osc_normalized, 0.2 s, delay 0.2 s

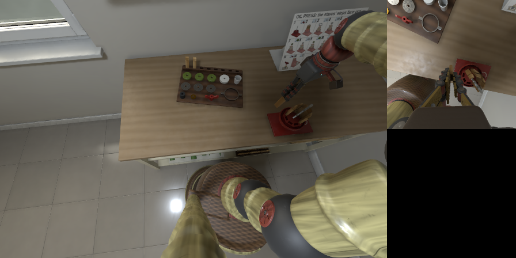R 475 -106 246, 1 1 -100, 57 -82 -1, 6. Base. Camera 29 203 779, 35 8 -93, 23 -97 0

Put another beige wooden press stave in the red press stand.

[-0.023, -0.151, -0.083, 0.001, 0.001, -0.132, 1.00, 0.000, 0.000, 0.000]
